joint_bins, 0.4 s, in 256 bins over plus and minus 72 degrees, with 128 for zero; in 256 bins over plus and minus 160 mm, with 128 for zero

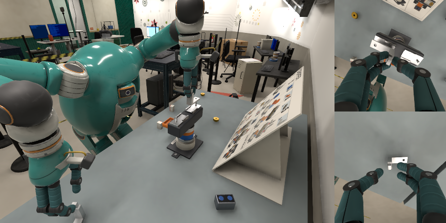R joints 91 125 -71 116 -70 80 -101, 352 -493 86, 0 0 -100, 41 -91 0, 28, tips 0 -23 145, 12 22 147, -12 22 147. L joints 141 17 -77 53 -71 105 -11, 494 -114 216, 2 8 -100, 18 -98 -8, 1, tips 0 10 144, 12 -10 146, -12 -5 145. Torso joints 391. Base. Camera 652 -601 433, -38 78 -50, 90 43 -2

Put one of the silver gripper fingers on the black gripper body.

128 128 128 128 128 128 128 56 128 128 128 128 128 128 128 128 128 128 127 127 126 128 128 128 0 128 128 128 128 128 128 128 128 128 128 128 128 128
